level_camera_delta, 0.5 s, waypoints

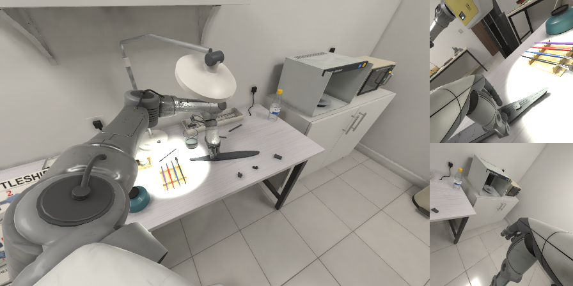R 559 273 196, 0 100 0, 57 0 82, 104, tips 9 -10 133, 25 112 135, 7 113 135, -11 113 131. L -22 599 589, 0 100 0, -22 0 98, 8, tips 17 -34 122, 18 -69 124, 7 -47 80, -11 -44 71. Base. Head 34 41. Camera 629, 0 66 75, 100 0 0

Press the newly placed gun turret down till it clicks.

R500500500500500500500 L504498500500502500496t500497501i501504500m500500500r500500500 B500500500
